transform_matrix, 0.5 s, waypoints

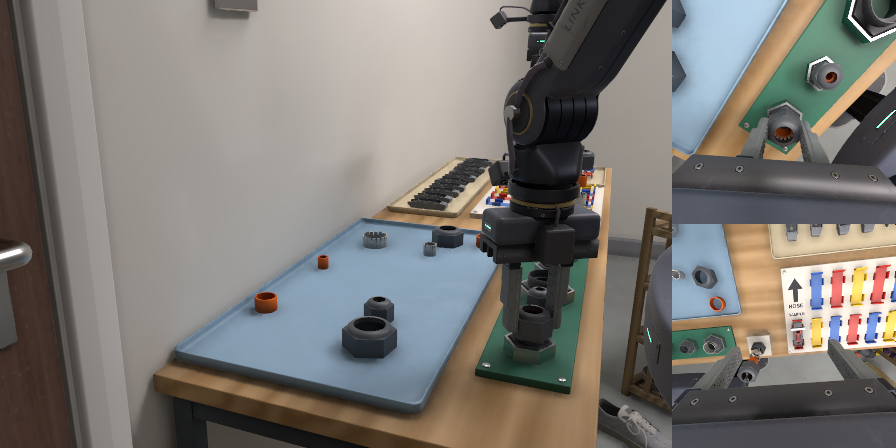R 372 -404 1056, 1 0 -100, 0 -100 0, 110. L 301 150 873, 0 0 -100, -84 -54 0, 38. Base. Camera 240 806 1164, 39 -88 -28, -91 -41 -1
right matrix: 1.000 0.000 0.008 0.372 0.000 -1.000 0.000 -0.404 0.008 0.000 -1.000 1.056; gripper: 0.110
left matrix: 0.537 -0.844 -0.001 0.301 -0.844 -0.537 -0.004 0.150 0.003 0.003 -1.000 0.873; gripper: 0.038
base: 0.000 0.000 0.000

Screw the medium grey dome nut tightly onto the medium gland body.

right matrix: 1.000 0.000 0.008 0.372 0.000 -1.000 -0.001 -0.403 0.008 0.001 -1.000 1.056
left matrix: -0.448 -0.894 0.000 0.301 -0.894 0.448 -0.010 0.150 0.009 -0.005 -1.000 0.871; gripper: 0.028
